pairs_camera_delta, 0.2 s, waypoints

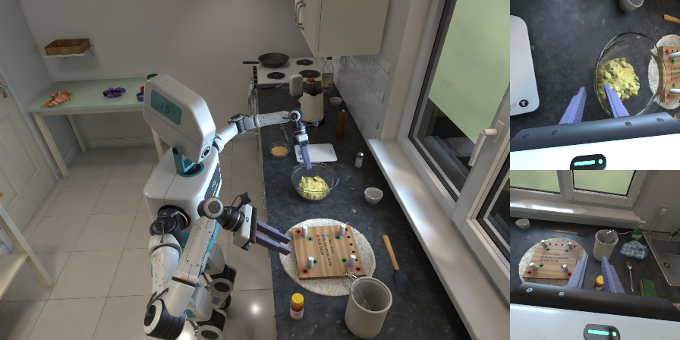R 92 227 1016, 84 46 29, -6 61 -79, 31. L 264 -24 1692, 26 94 23, 4 23 -97, 44. Base. Camera 2019, -4 -79 -61

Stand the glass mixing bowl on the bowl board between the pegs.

R: position x=+0 y=+0 z=+0 grip=+1 | L: position x=+7 y=+23 z=+6 rotation rx=+0.0 ry=+0.1 rz=-0.1 | base forward=+0 left=+0 turn_left=+0.0
